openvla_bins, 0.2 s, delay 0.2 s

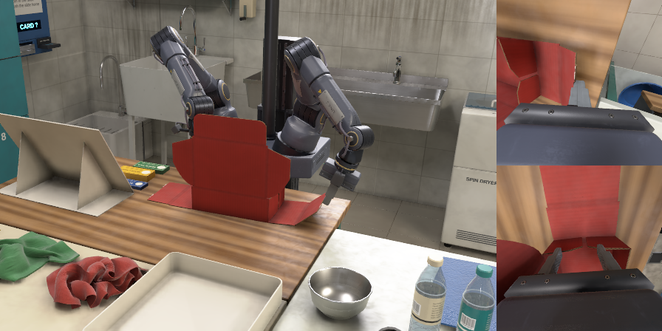R -152 33 1739, -2 94 35, 33 -33 88, 68. L 240 106 1649, -34 83 45, 88 45 -17, 0. Base. Camera 751, 2 -93 -36

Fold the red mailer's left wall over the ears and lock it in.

128 128 128 128 128 128 161 114 110 127 130 125 135 72 128 128 128
